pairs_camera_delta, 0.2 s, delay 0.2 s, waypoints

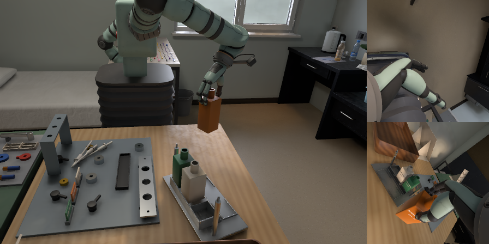R 89 -72 846, -4 88 47, -75 29 -60, 47, tips 12 10 104, 18 68 105, 3 69 105. L -107 -152 1658, 88 33 -33, 1 -72 -70, 81, tips 13 10 103, 18 -89 104, 3 -90 105. Base. Camera 1469, 4 -88 -47

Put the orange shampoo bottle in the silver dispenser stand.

R: position x=-9 y=+16 z=-94 rotation rx=-0.4 ry=+4.9 rz=+2.8 grip=-14 thumb thumb_x=+1 thumb_y=+20 thumb_z=-4 index index_x=-1 index_y=-13 index_z=-1 middle middle_x=+0 middle_y=-7 middle_z=-1 | L: rotation rx=-0.1 ry=+0.3 rz=+0.2 | base forward=+0 left=+0 turn_left=+0.0
